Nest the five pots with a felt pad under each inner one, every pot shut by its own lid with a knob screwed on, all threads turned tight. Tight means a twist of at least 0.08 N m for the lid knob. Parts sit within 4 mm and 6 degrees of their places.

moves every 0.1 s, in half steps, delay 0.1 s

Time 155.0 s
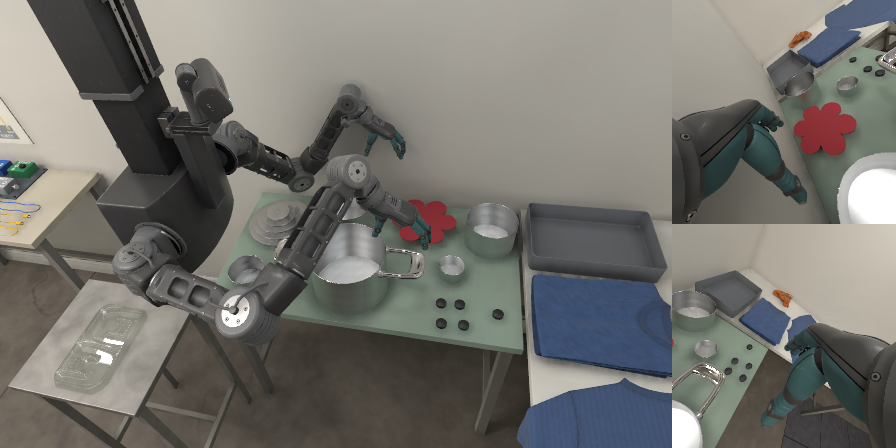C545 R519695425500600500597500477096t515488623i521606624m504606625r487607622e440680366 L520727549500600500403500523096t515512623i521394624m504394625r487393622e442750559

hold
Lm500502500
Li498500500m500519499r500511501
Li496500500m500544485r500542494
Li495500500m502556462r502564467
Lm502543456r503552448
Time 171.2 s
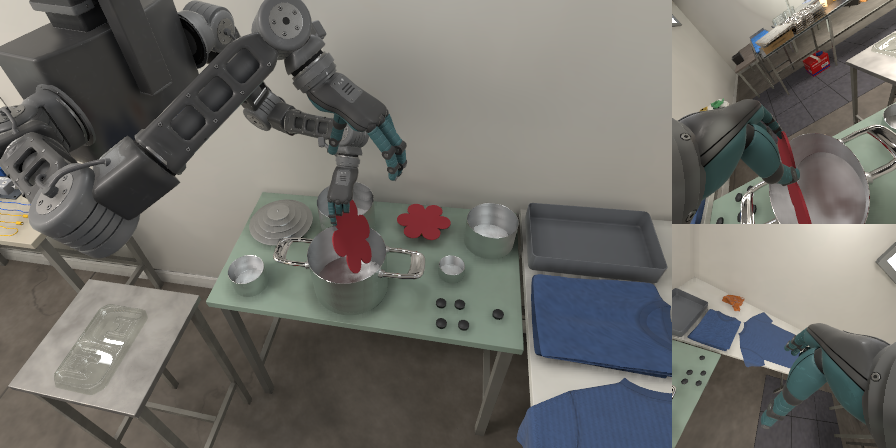C545 R502608389500600500588500452096t515488623i521606624m504606625r487607622e410593353 L483719467491600502524500597035t515487624i515420625m506455563r489457555e428675547

L500616500e488508484
L498612499e492508480
L495602503e493508481
L481578507
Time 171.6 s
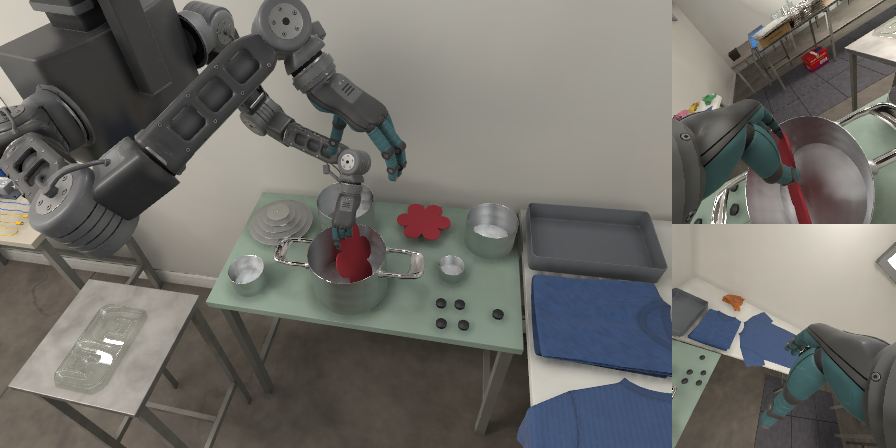C545 R502608389500600500588500452096t515488623i521606624m504606625r487607622e410593353 L482742467491600502524500597035t515487624i515420625m506455563r489457555e426677543

L465554510
L452538512
L450534511
L452536512
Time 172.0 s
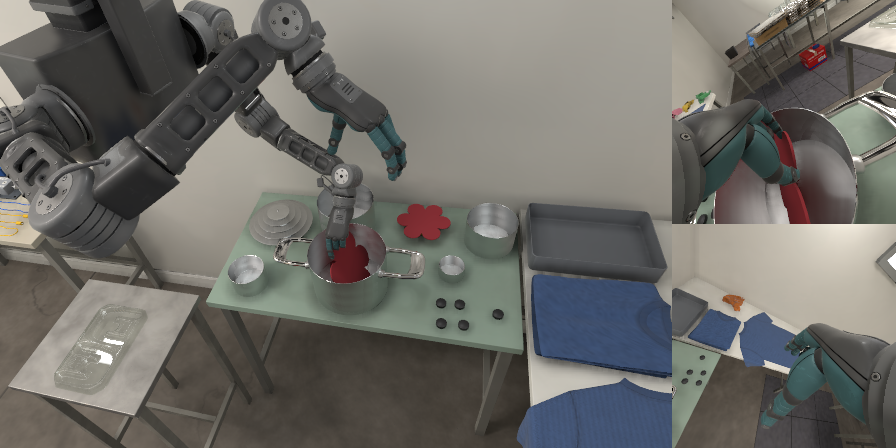C545 R502608389500600500588500452096t515488623i521606624m504606625r487607622e410593353 L474751469492600503524500597035t515487624i515420625m506455563r489457555e421677544

L454540513
L465548510
L477554505
L496556501
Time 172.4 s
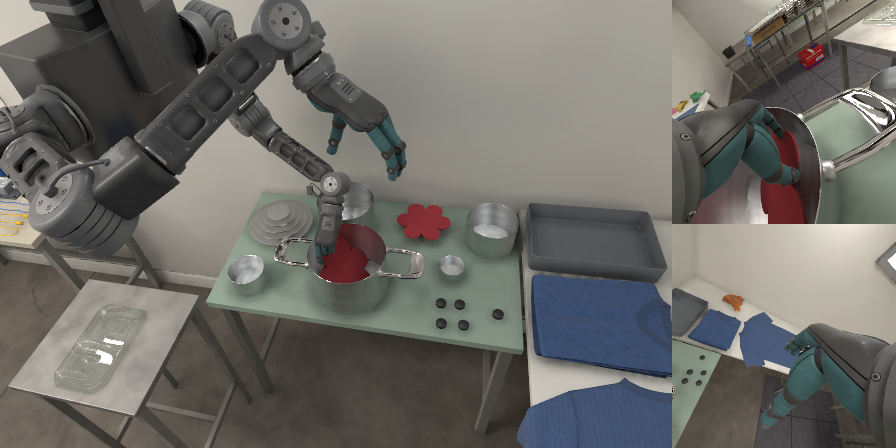C545 R502608389500600500588500452096t515488623i521606624m504606625r487607622e410593353 L467761471492600503524500597035t515487624i515420625m506455563r489457555e416677545

L507552498
L509532497
L504512499
hold
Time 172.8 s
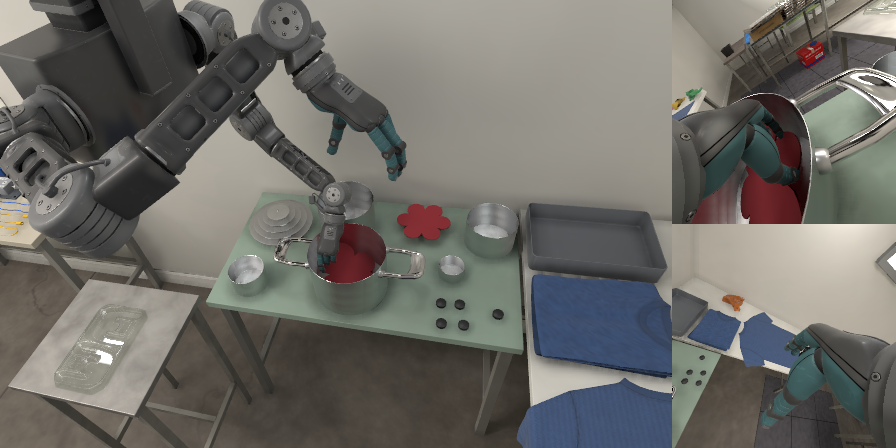C545 R502608389500600500588500452096t515488623i521606624m504606625r487607622e410593353 L468768471492600502524500597035t515487624i515420625m506455563r489457555e419678541

hold
hold
L497524501499500502500
L492546504501500504500
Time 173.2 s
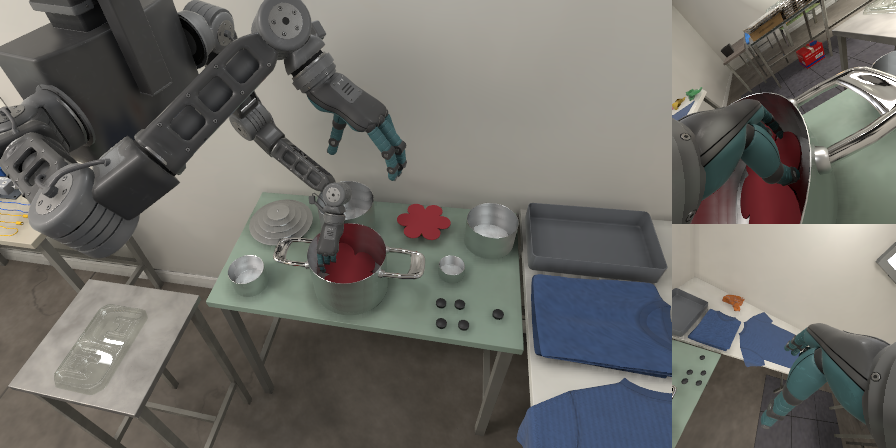C545 R502608389500600500588500452096t515488623i521606624m504606625r487607622e410593353 L468769471491600502524500597035t515487624i515420625m506455563r489457555e419678541

L489560503502500507500
L491560501501500509500
L494558500503500511500
L497552501504500514500e546500460
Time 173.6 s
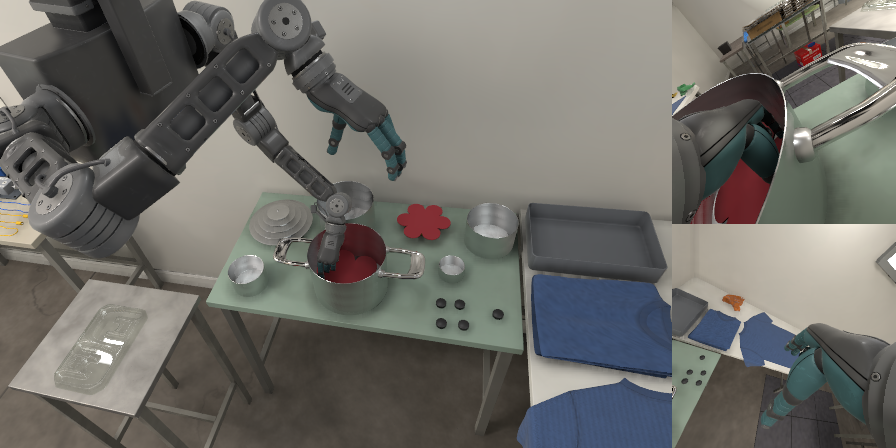C545 R502608389500600500588500452096t515488623i521606624m504606625r487607622e410593353 L465781472485599503524500597035t515487624i515420625m506455563r489457555e424679534

L500542500505500512500e548496461
L501532503503500509500t501488499i501512499e541496465
L500518500502500507500t500496500i500504500e522498476
Lt499501500i500499500e509500490
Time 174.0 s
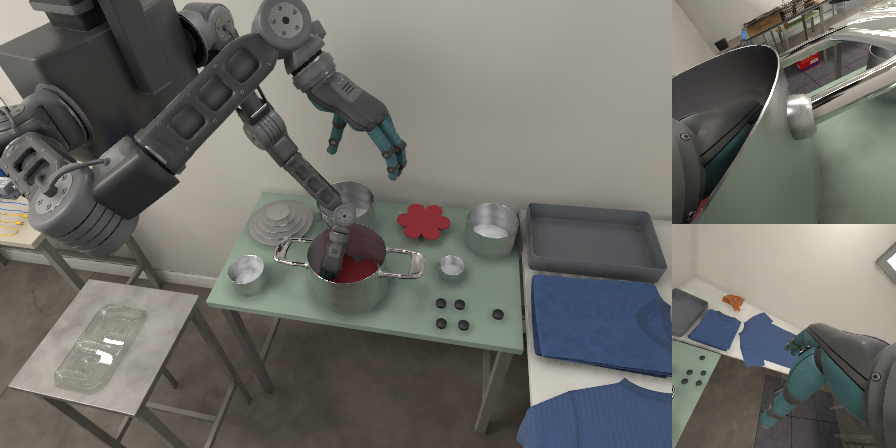C545 R502608389500600500588500452096t515488623i521606624m504606625r487607622e410592353 L466787471478598505524501597036t517488624i515420625m506455563r489457555e432679527

Lt498503500i500496500
R499502502 L498502506500500500500t498504500i500494500
Lt499505500i500494500m500501505r500502504
L497502503t500503500i500497500m500502507r500501505
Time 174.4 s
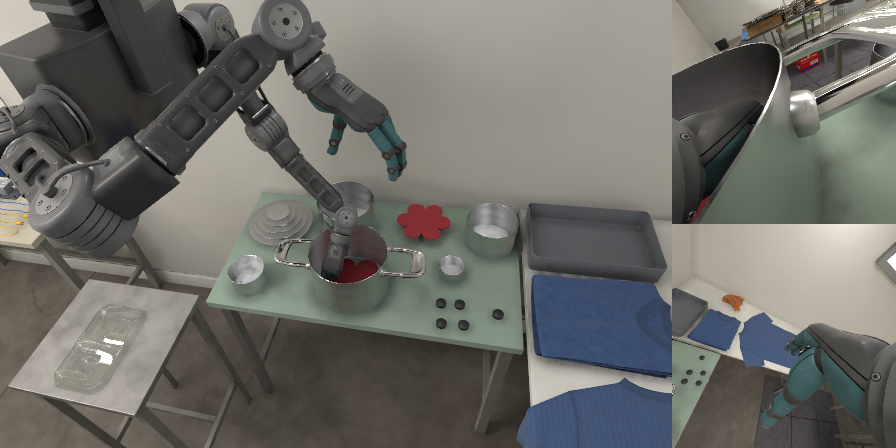C545 R502608389500600500588500452096t515488623i521606624m504606625r487607622e410593353 L466787471478597505524501597041t515492625i515415626m506455563r489457556e432679526

Lt500501500m500502508r500500507
Lm500500506r501501506
L498498499m500499504r501501505
L500494494
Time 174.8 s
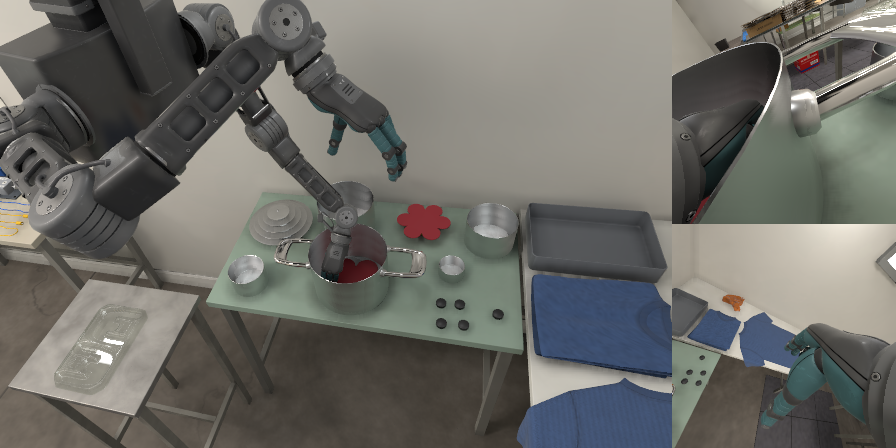C545 R502608389500600500588500452096t515488623i521606624m504606625r487607622e410593353 L466787470478597504524501597044t515494625i515413626m506457573r490459564e432679526

L502488488
R500498500 L503486484m500500501r500500501
hold
hold
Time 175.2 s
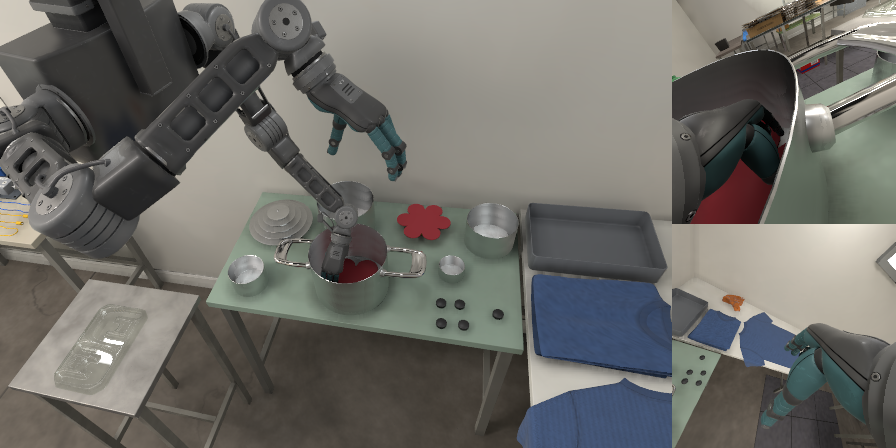C545 R502608389500600500588500452096t515488623i521606624m504606625r487607622e410593353 L466785468478597505524501597044t515493625i515413626m506456574r490459566e432679526

hold
hold
L501478509498500493500
L501456515497500484500
L502436521497500482500
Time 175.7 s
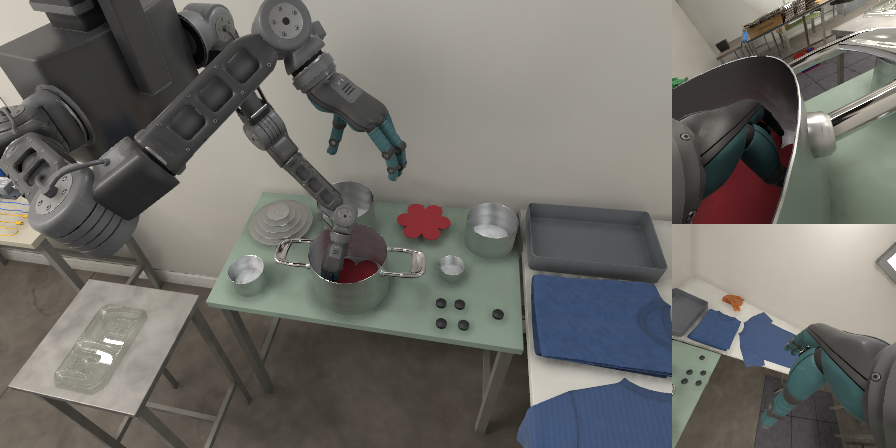C545 R502608389500600500588500452096t515488623i521606624m504606625r487607622e410593353 L467781470483598504524500597044t515493625i515413626m506456574r490459566e428679532

L505426512498500487500
L509408505497500491500
L510398503
L510394501499500497500
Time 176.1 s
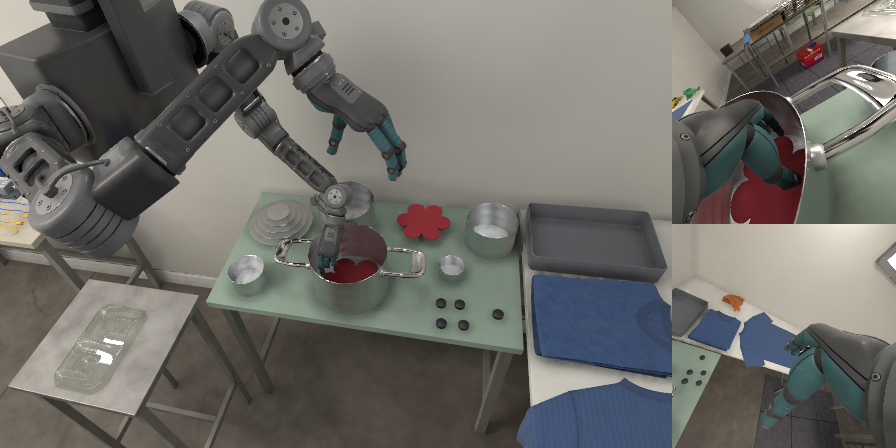C545 R502608389500600500588500452096t515488623i521606624m504606625r487607622e410593353 L468764471491600502525500597044t515493625i515413626m506456574r490459566e421677546

L513398498
L509414499
L504438499500500500500e497494516
L503468499
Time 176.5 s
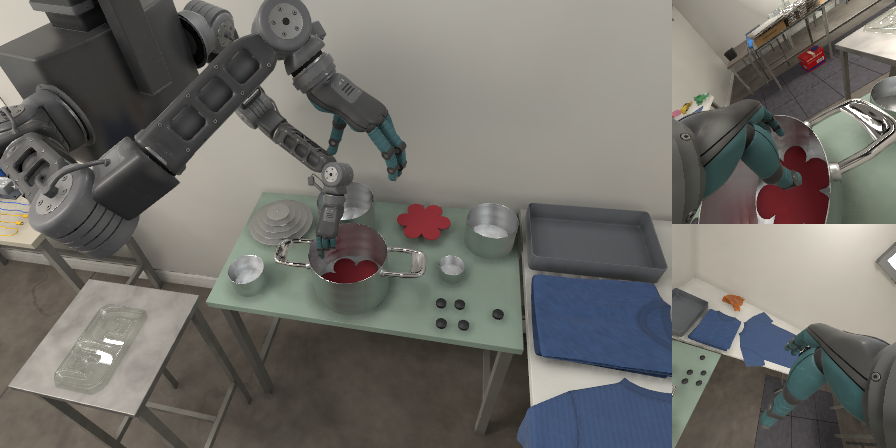C545 R502608389500600500588500452096t515488623i521606624m504606625r487607622e410593353 L470747471491600502524500597044t515493625i515413626m506456574r490459566e421674552

L501488498
hold
hold
hold
L477492499
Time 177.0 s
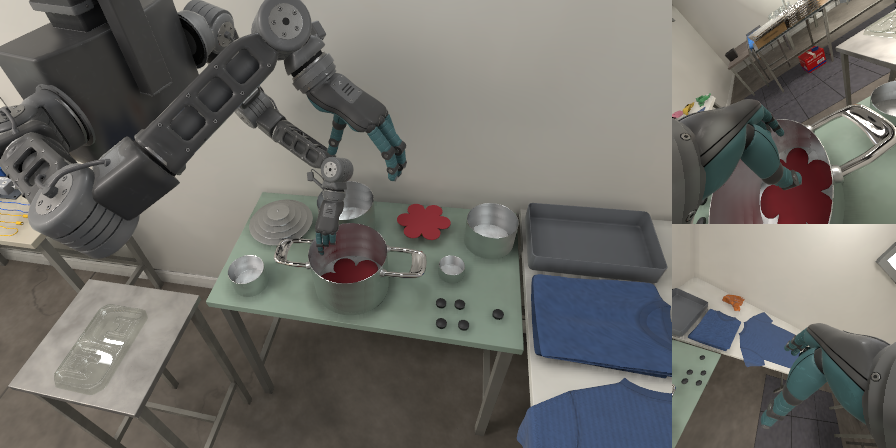C545 R502608389500600500588500452096t515488623i521606624m504606625r487607622e410593353 L470745471491600502524500597044t515493625i515413626m506456574r490459566e420674552

L449484501
L411482503
L394484502
L401488500e433482527
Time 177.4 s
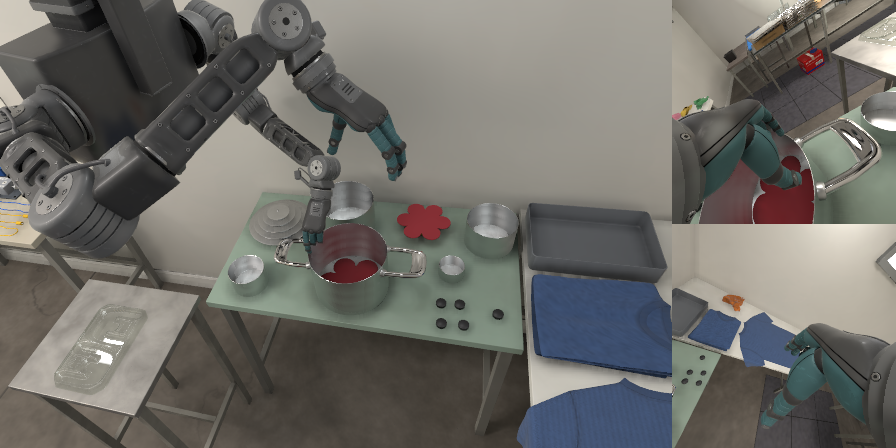C545 R502608389500600500588500452096t515488623i521606624m504606625r487607622e410593353 L455742471492600502524500597044t515493625i515413626m506456574r490459566e411672558

L427490500e446486516
L462494500
L485498501
hold
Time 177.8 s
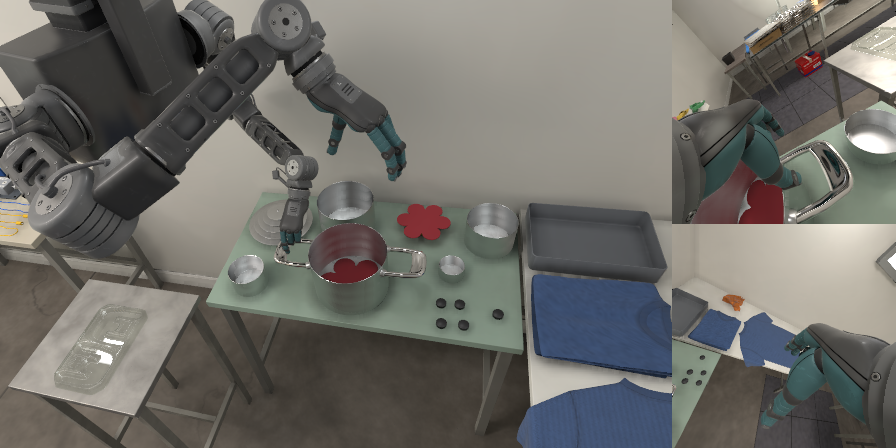C545 R502608389500600500588500452096t515488623i521606624m504606625r487607622e410593353 L445741471492600502524500597044t515493625i515413626m506456574r490459566e404670560

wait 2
L502500501i500499500m500500501
Lt500504500i501494500m500499511r500502505
Lt500511500i503487500m499491531r499500525
Lt500516499i505485499m498463547r497473550
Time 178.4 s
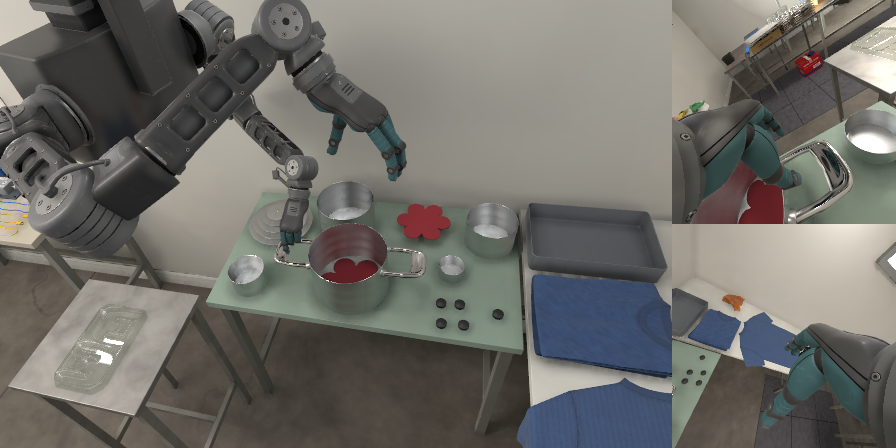C545 R502608389500600500588500452096t515488623i521606624m504606625r487607622e410593353 L445741471491600502525500597047t515495625i516410626m506457581r490461569e404670560

Lt500515498i505490499m498441538r497445550
Li503493499m499447520r498436530
Lm500473503r500462508
Lm500489500r501483498
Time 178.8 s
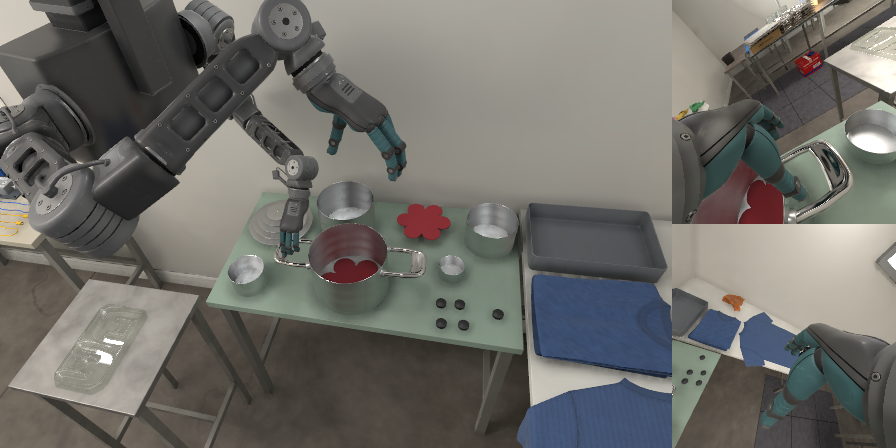C545 R502608389500600500588500452096t515488623i521606624m504606625r487607622e410593353 L445741471491600502525500597096t515511623i521395624m504400626r487405624e404670560

Lr500492498
Lm500497500
R499502502
R500508506504500499500
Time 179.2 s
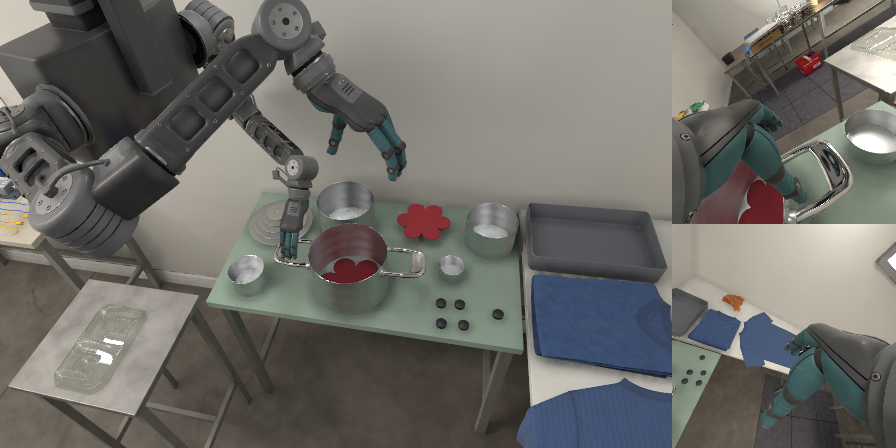C545 R502608389500600500588500452096t515488623i521606624m504606625r487607622e410593353 L445741471491600502525500597096t515512623i521394624m504394626r487394622e404670560

R502518513511498499500
R503530522516498501500
R502540532525498502500
R501548542531498502500e496534492
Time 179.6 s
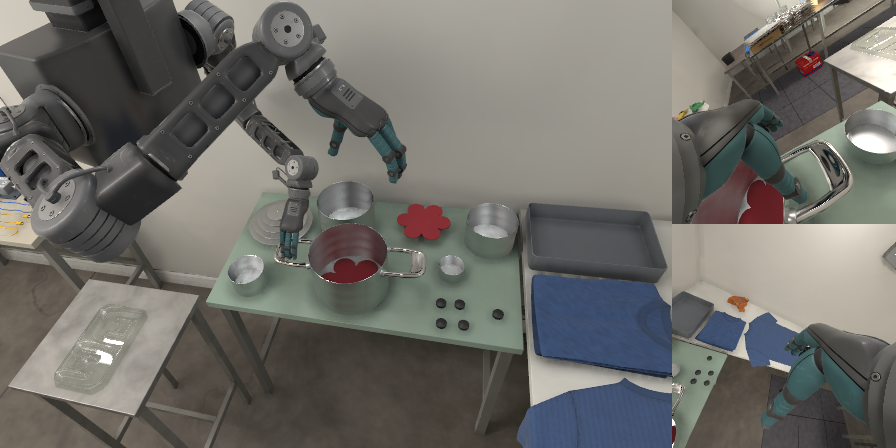C545 R503612393499600508588504453096t515488623i521606624m504606625r487607622e410597353 L445741471491600502525500597096t515512623i521394624m504394626r487393621e404670560

R497554547539500502500e488538490
R496560558545500504500e490544493
R493562567551502504500e489554494
R488562576559504506500e487562496
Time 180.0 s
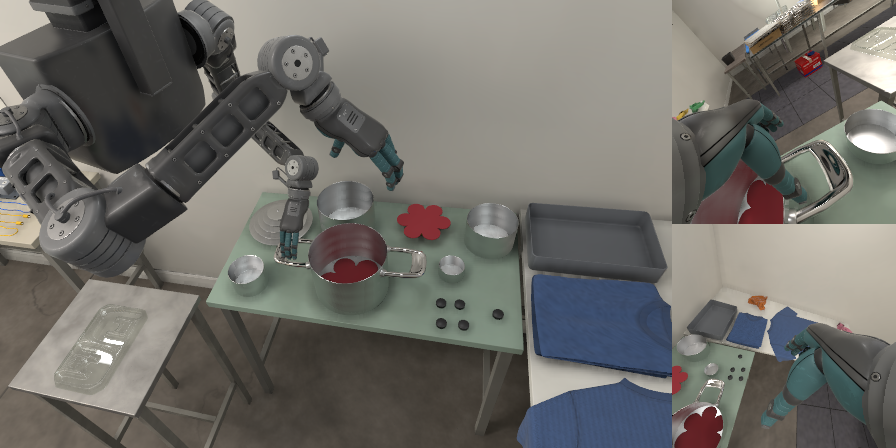C545 R502623404497593536588519456096t515488623i521606624m504606625r487607622e408606351 L445741471491600502525500597096t515512623i521394624m504394626r487393621e404670560

R481558580566508511500e479566493
R478552583572512512500e476572496
R473542584579516517500e471578499
R469534583583518522500e463578499
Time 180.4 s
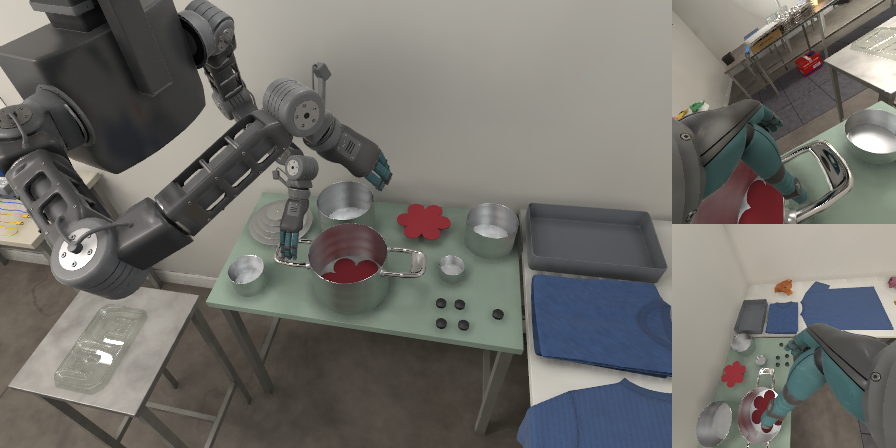C545 R498633422495567574583544466096t515488623i521606624m504606625r487607622e403620350 L445741471491600502525500597096t515512623i521394624m504394626r487393621e404670560

R468524574588522528500e460580502
R469514566590526533500e454580506
R473508552594530541500e447582508
R476502536597532546500e441580513
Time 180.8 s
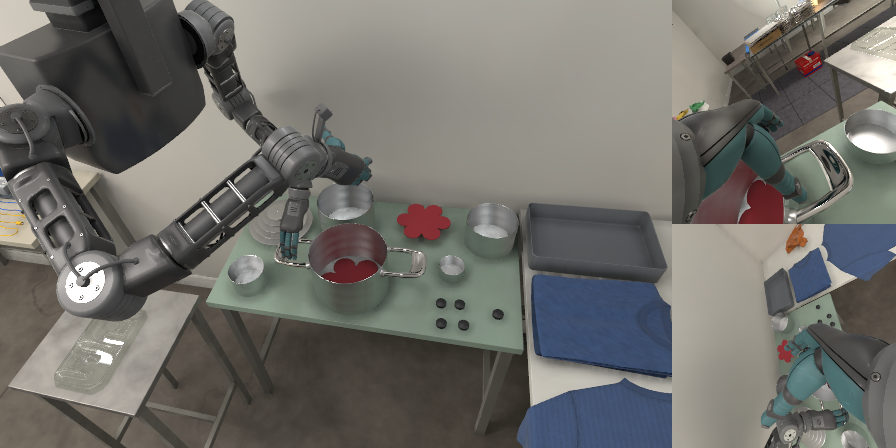C545 R492635438501512599566575490096t515488623i521606624m504606625r487607622e394636351 L445741471491600502525500597096t515512623i521394624m504394626r487393621e404670560

R479502519599534553500e436578515
R484504499599536557500e429574517
R489514482599536563500e424570520
R492526466598538567500e421564525
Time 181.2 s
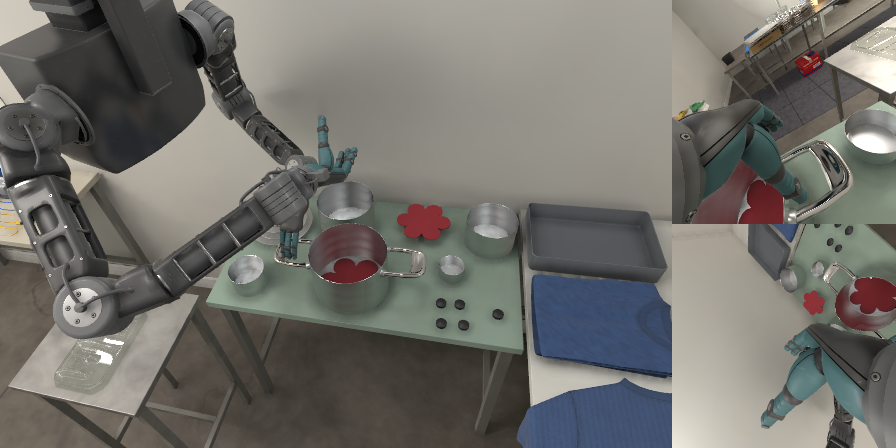C545 R489633440532453582536586535096t515488623i521606624m504606625r487607622e381650354 L445741471491600502525500597096t515512623i521394624m504394626r487393621e404670560

R492542453599538570500e416558526
R488560446599538572500
R484580438598538575500
R475596440596538575500
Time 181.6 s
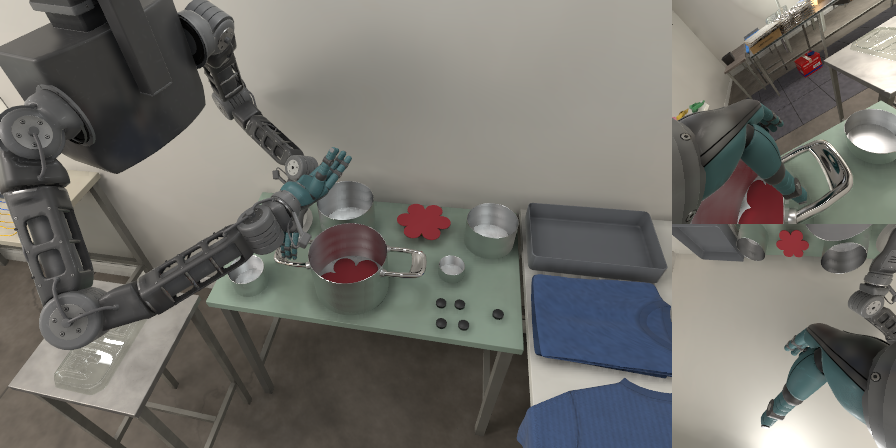C545 R489642428576442529514558581096t515488623i521606624m504606625r487607622e364661359 L445741471491600502525500597096t515512623i521394624m504394626r487393621e404670560

R464614442591540575500
R451626451589538575500
R438632457586538574500
R424638469582538572500
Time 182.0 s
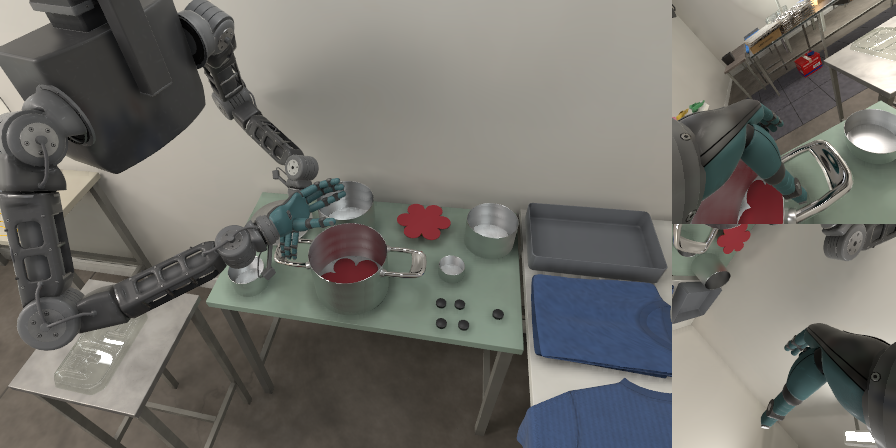C545 R482667414597488480521507598096t515488623i521606624m504606625r487607622e346665365 L445741471491600502525500597096t515512623i521394624m504394626r487393621e404670560

R411636482578540571500
R401632494572538569500
R393622506567538568500
R388610515559536565500
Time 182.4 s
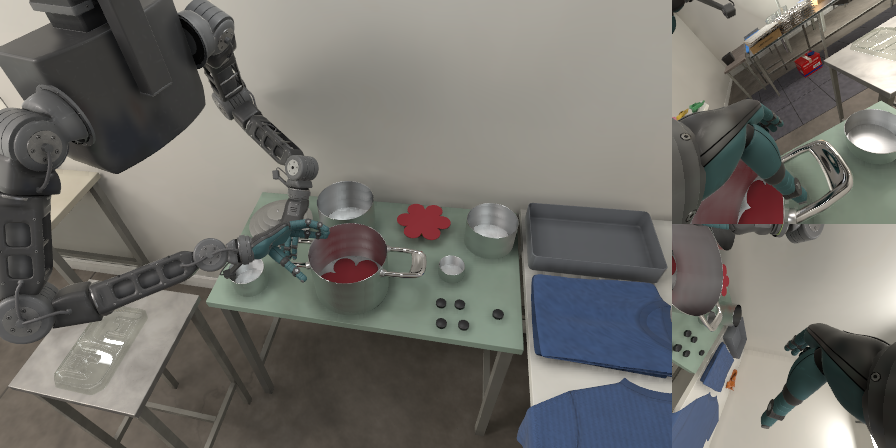C545 R463697411580550466551476583096t515488623i521606624m504606625r487607622e330665370 L445741471491600502525500597096t515512623i521394624m504394626r487393621e404670560

R386598522554534561500
R386584529549530556500
R389570532542528551500
R397556532537526548500
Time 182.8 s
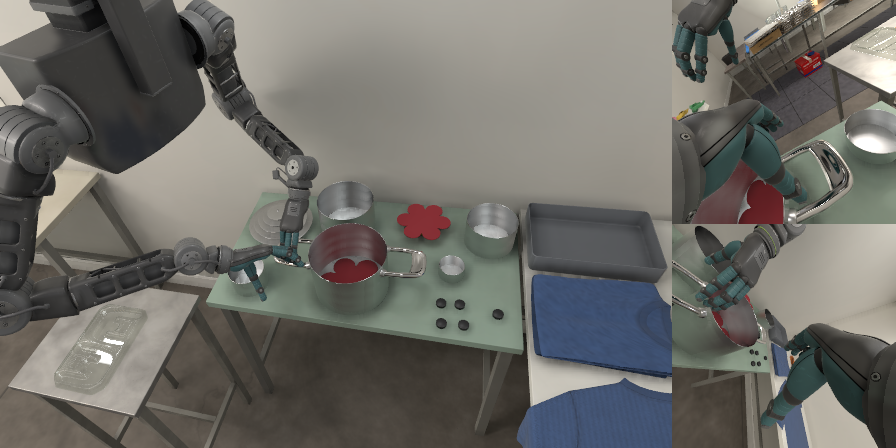C545 R438717415543587477578477559096t515488623i521606624m504606625r487607622e318662374 L445741471491600502525500597096t515512623i521394624m504394626r487393621e404670560

R406546531532524544500
R417534528526520538500
R429526525521516532500
R442518523517512526500
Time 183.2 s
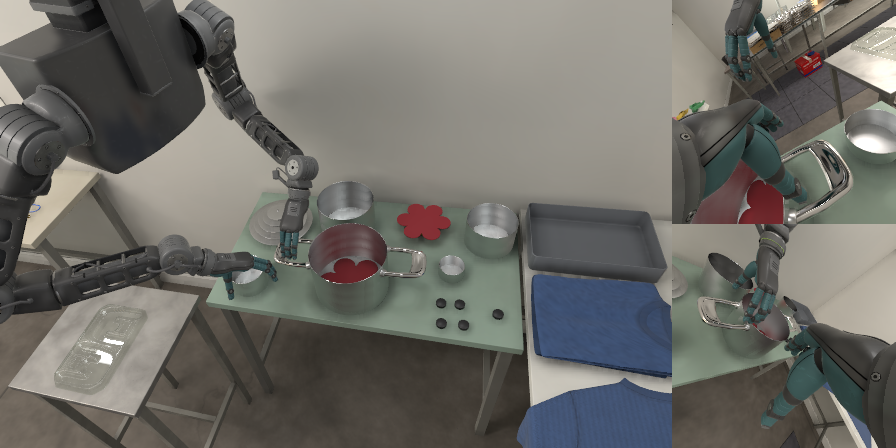C545 R419726422513599492590491542096t515488623i521606624m504606625r487607622e312659376 L445741471491600502525500597096t515512623i521394624m504394626r487393621e404670560

R457512518512510521500
R471508512508506513500
R484504505
R494502500501500503500
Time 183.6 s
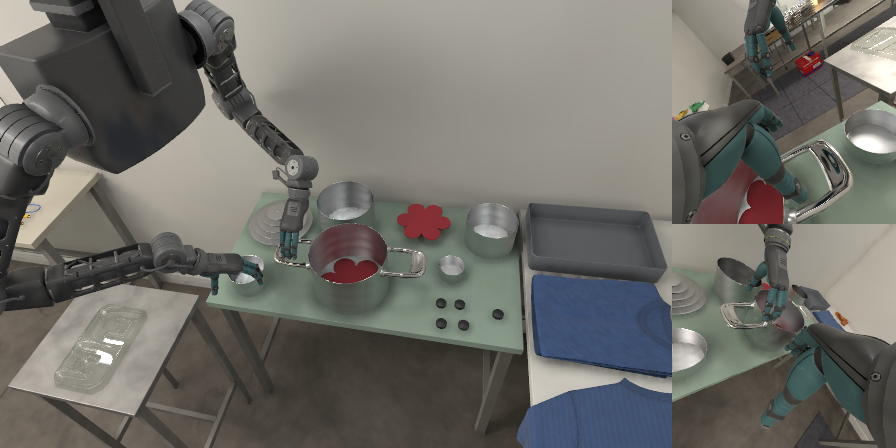C545 R410729425501600500593500536096t515488623i521606624m504606625r487607622e309657376 L445741471491600502525500597096t515512623i521394624m504394626r487393621e404670560

hold
hold
R502500501
hold
B500500501
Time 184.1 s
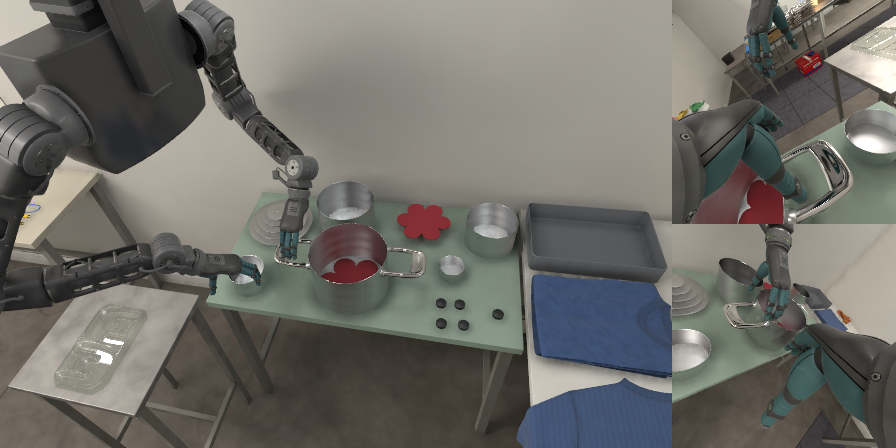C545 R410729425500600500593500536096t515488623i521606624m504606625r487607622e310657376 L445741471491600502525500597096t515512623i521394624m504394626r487393621e404670560

B502500505
B504501512
B507502519
B510503527
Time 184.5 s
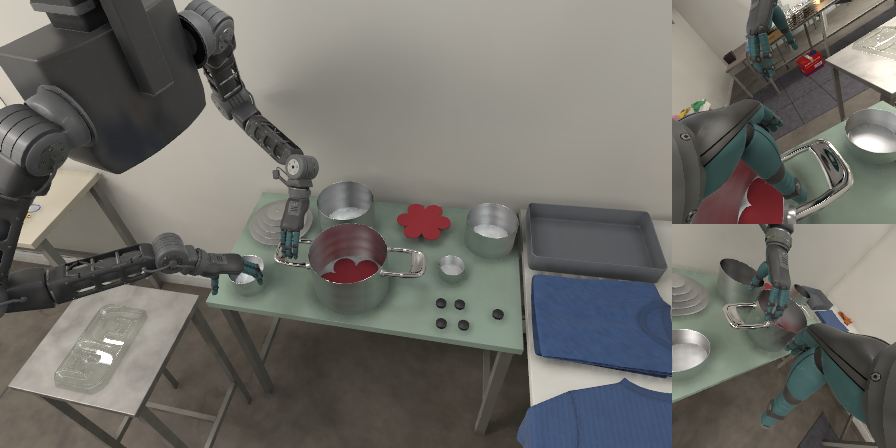C545 R412729426500600500592500539096t515488623i521606624m504606625r487607622e314657374 L446741473491600502522500598096t515512623i521394624m504394626r487393621e403670560

B513503534
B516503541
B519504547
B523504554
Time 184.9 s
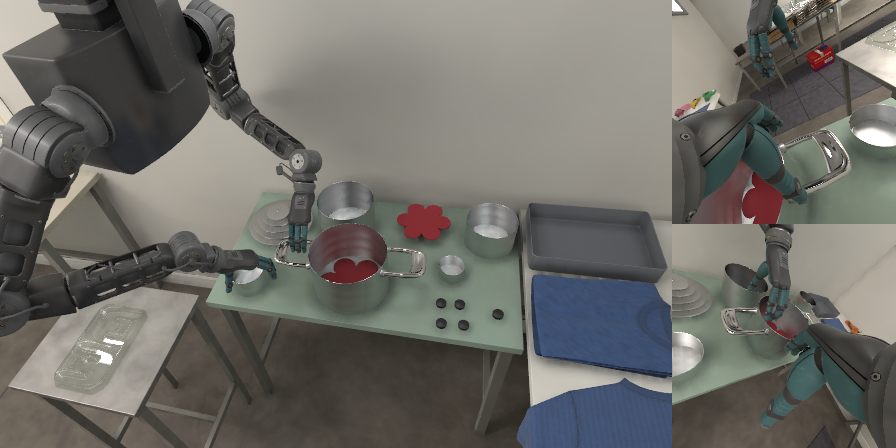C545 R423729428500600500588500548096t515488623i521606624m504606625r487607622e331657366 L452741478491600501511500599096t515512623i521394624m504394626r487393621e399670561

B526503560
B529502566
B532502570
B535500575
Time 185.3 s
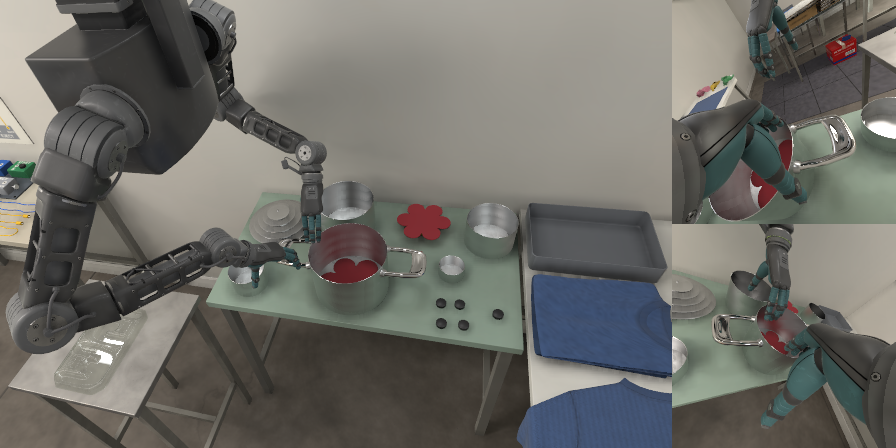C545 R441729434500600500578500563096t515488623i521606624m504606625r487607622e361657356 L460741488491600499493500600096t515512623i521394624m504394626r487393621e393670560

B538498579
B540496583
B542493586
B543490588
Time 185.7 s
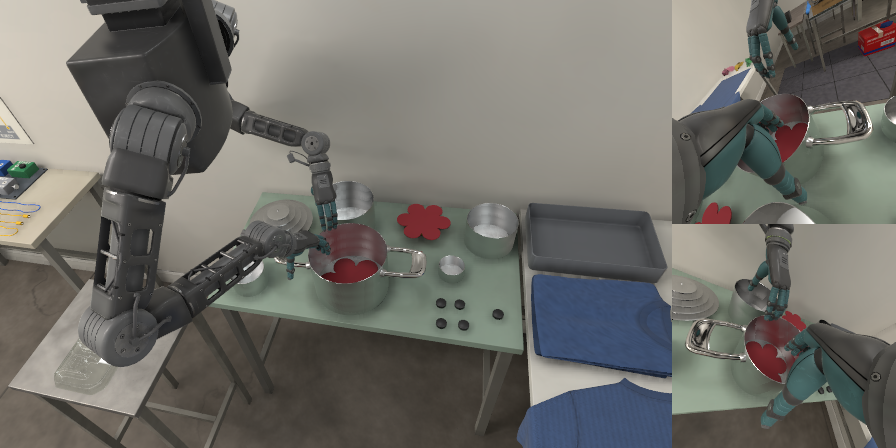C545 R462729441500600500561500579096t515488623i521606624m504606625r487607622e402657347 L469741499492600497471500596096t515512623i521394624m504394626r487393621e388670553

B544487590
B545484591
B544481592
B543478592
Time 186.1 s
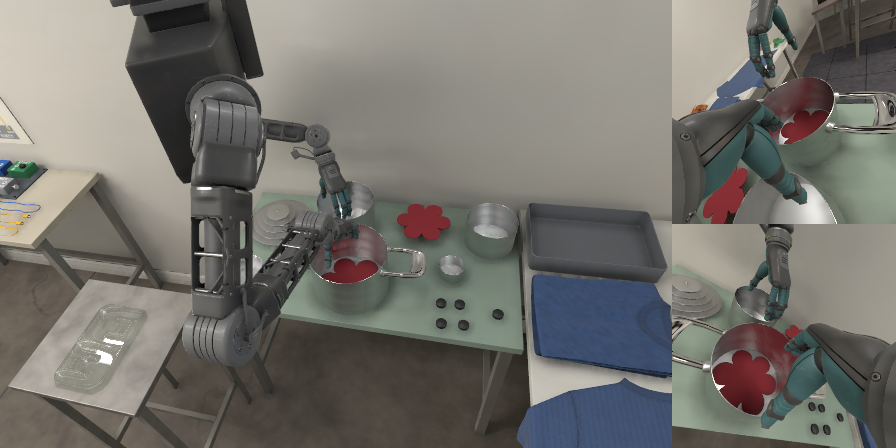C545 R485729450500600500539500592096t515488623i521606624m504606625r487607622e450658344 L476741508493600495448500585096t515512623i521394624m504394626r487393621e384670540

B540476591
B538474590
B535473588
B532472586
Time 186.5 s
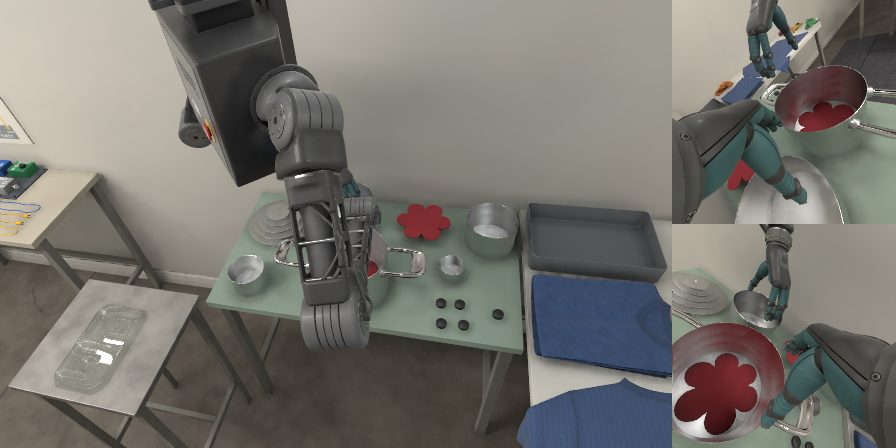C545 R503729460500600500515500599096t515488623i521606624m504606625r487607622e496657349 L480741514494600494428500569096t515512623i521394624m504394626r487393621e383670522

B528471583
B525471579
B522473575
B519474570
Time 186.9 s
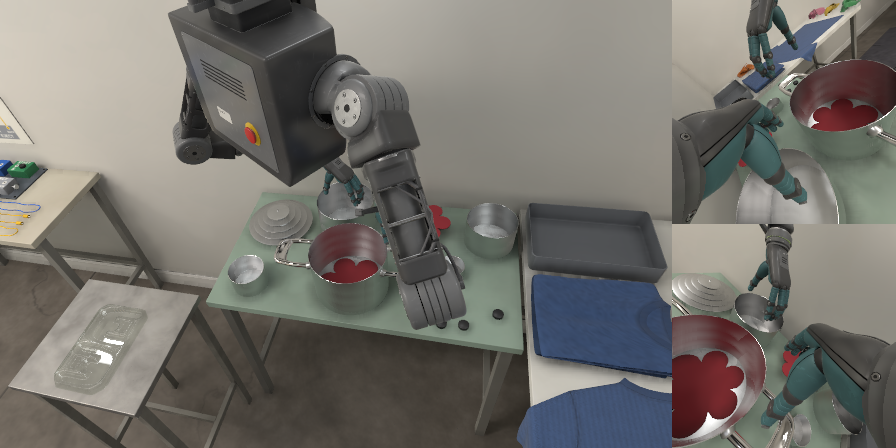C545 R515729469500600500493500600096t515488623i521606624m504606625r487607622e533657359 L481741516495600492414500552096t515512623i521394624m504394626r487393621e384670502

B515476565
B512477560
B510480554
B508482548
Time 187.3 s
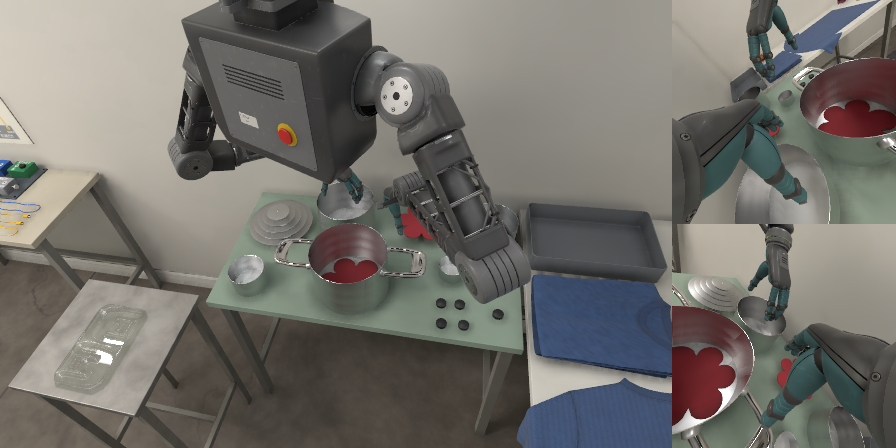C545 R521729475500600500476500597096t515488623i521606624m504606625r487607622e558657370 L480741516497600492407500536096t515512623i521394624m504394626r487393621e387670486

B506485541
B504488534
B503491527
B502493519
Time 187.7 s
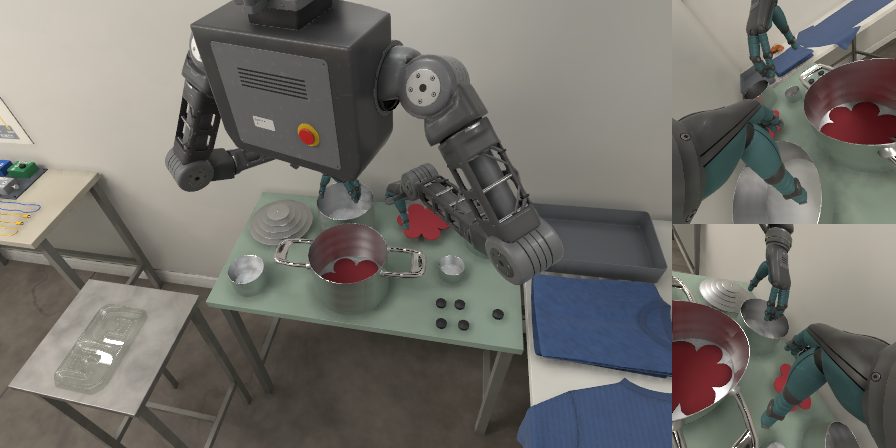C545 R523729479500600500466500594096t515488623i521606624m504606625r487607622e570657378 L478741515498600492404500526096t515512623i521394624m504394626r487393621e388670476

B502496512
hold
hold
hold
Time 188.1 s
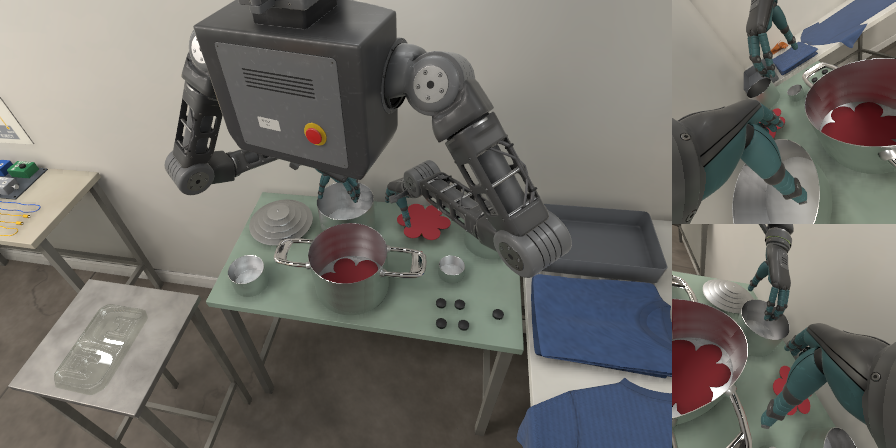C545 R524729480500600500464500593096t515488623i521606624m504606625r487607622e573657380 L478741515498600492403500524096t515512623i521394624m504394626r487393621e389670474

hold
hold
hold
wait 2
R492510518498490499500t500506501i500494501m500493500r500493500 L489504513502504501500t500487502i500510502m500507500r500508500
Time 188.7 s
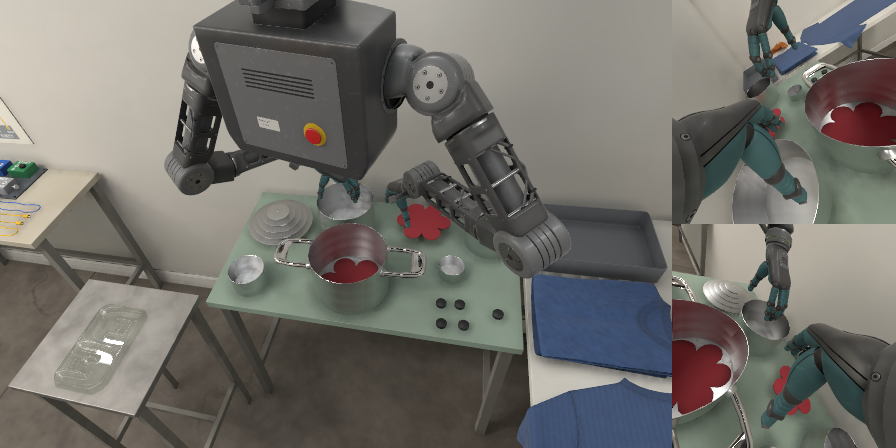C545 R524729480500600500464500593096t515488623i521606624m504606625r487607622e573657380 L478741515498600491403500524096t515512623i521394624m504394626r487393621e389670474

R483524541496480499500t500512501i500488501m500488500r500488500 L478510531503506503500t500482502i500516502m500512500r500512500
R471538571495468496500i500486501m500488500r500488500 L463518555506510506500i500514501r500512500
R465548583491460495500t500513500i500488500m500488500r500488500 L456522566508514507500t500489500i500510500m500511500r500512500
R460554592491454495500t500512500i500489500m500488500r500488500 L448526571510516507500t500496500i500509500m500511500r500512500
